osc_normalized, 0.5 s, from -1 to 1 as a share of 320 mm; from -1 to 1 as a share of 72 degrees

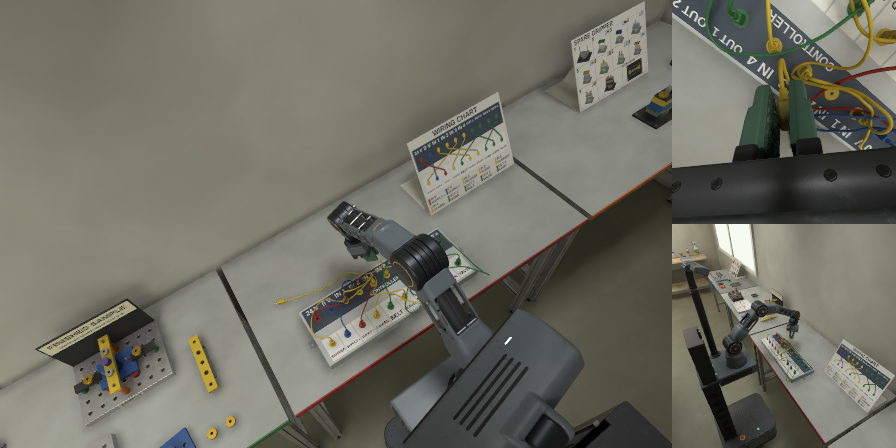R 545 -13 178, -31 -23 -92, -72 69 7, 12. Base. Camera -36 319 1287, 55 -22 -81, -54 -83 -13

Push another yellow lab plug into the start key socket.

[-0.101, -0.234, -0.001, 0.022, 0.055, -0.453, 1.00, 0.000, 0.000, 0.000]
